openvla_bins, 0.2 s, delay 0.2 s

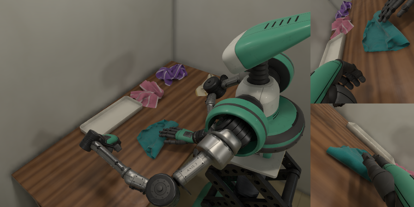R 104 217 1205, -25 64 73, -83 -53 18, 30, tips 55 104 74, 27 143 96, 4 153 102, -18 145 97, -40 122 85. L -183 225 1081, 3 77 63, -33 61 -72, 51, tips 14 -14 124, 21 -79 125, 4 -80 126, -13 -80 122, -28 -82 109. Base. Camera 1708, -4 -78 -62

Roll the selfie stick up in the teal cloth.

129 131 131 128 128 128 78 128 128 128 128 128 128 128 128 128 128 128 128 128 128 128 128 128 128 128 128 128 136 128 128 128 128 128 128 128 128 128 128 128 128 128 128 128 128 128 128
